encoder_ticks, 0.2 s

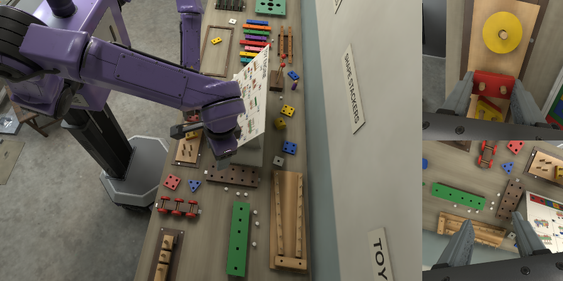R joints 157 16 3 88 7 -83 -3, 530 -320 381, 0 0 -100, -48 88 0, 56. L joints 112 -3 41 102 -57 -45 5, 394 0 58, 0 0 -100, 100 -1 0, 53. Torso joints 817. Base. Camera 551 -605 950, -6 49 -87, 99 14 1
3835,2232,2082,3047,2126,1105,2019,56,3324,2019,2509,3208,1395,1531,2111,53,817,0,0,2048

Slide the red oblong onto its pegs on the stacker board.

3836,2232,2082,3047,2126,1105,2019,56,3315,2014,2503,3201,1389,1539,2111,43,817,0,0,2048
